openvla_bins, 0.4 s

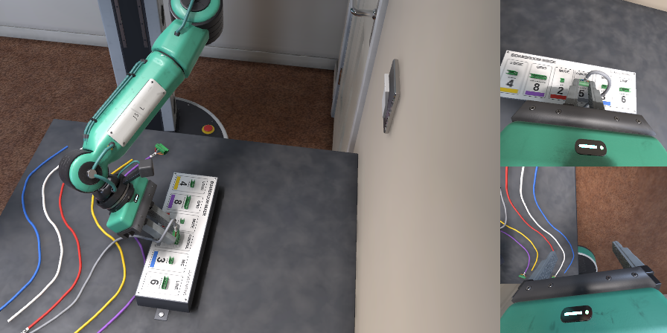R -556 -7 990, -1 65 76, -100 2 -3, 110. L -154 127 1039, 65 57 50, -15 74 -65, 19. Camera 938, 1 -65 -76

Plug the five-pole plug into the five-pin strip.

128 128 128 128 128 128 255 128 129 130 128 128 128 0
